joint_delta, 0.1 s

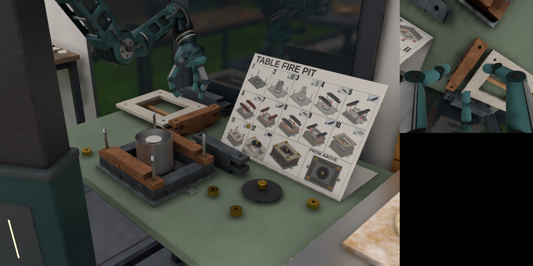R joints 20 28 78 -42 -110 -93, 466 -215 143, -1 1 -100, 52 85 0, 72, tips 0 -44 152, 39 22 152, -38 22 153. Torso joints 833. Base. Camera -743 -546 603, 87 22 -44, 24 -97 -2

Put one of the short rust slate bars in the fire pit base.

R494541370522549591501t500500500i500500500m500501500
